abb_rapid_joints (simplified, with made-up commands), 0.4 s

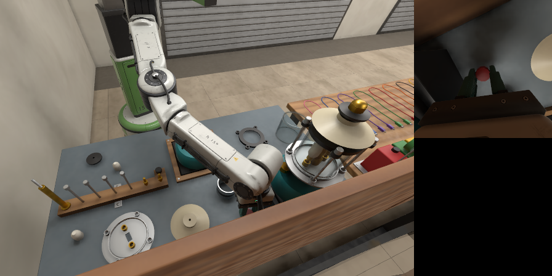R joints 24 76 -89 41 -106 74 45, 1006 -7 42, 14 -7 -99, -44 -90 0, 31. Torso joints 440. Base. Camera 1107 -257 637, -54 39 -75, 55 83 4
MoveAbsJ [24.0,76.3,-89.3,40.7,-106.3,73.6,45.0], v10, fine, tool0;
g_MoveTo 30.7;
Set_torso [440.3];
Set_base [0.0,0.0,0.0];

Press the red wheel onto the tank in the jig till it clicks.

MoveAbsJ [38.7,80.6,-92.2,73.6,-106.5,81.3,62.5], v400, fine, tool0;
g_MoveTo 0.6;
Set_base [0.0,-0.1,0.0];
